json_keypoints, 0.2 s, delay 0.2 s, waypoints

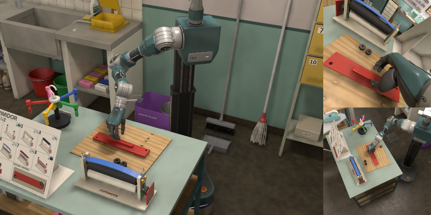R 318 -445 82, 6 8 -100, 76 -65 0, 30, tips 15 24 124, 24 69 126, 6 69 125, -10 40 66, -22 39 60. Base. Camera 1717 -585 1171, -81 20 -55, 23 97 2
{"arm": {"points": [310.1, -454.7, 201.4, 298.7, -429.3, 82.0, 336.7, -461.7, 81.9], "thumb": [14.9, 24.4, 124.4], "index": [23.6, 69.2, 125.7], "middle": [6.4, 69.5, 125.3], "ring": [-9.7, 40.1, 66.1], "little": [-21.6, 39.2, 60.0]}, "base": [0.0, 0.0, 0.000]}

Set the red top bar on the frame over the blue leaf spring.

{"arm": {"points": [310.3, -454.6, 174.0, 299.2, -429.0, 54.7, 336.8, -461.3, 54.6], "thumb": [15.0, 24.9, 124.4], "index": [23.6, 69.2, 125.1], "middle": [6.4, 69.7, 125.4], "ring": [-9.8, 40.2, 66.7], "little": [-21.5, 39.2, 60.1]}, "base": [0.1, 0.1, 0.001]}
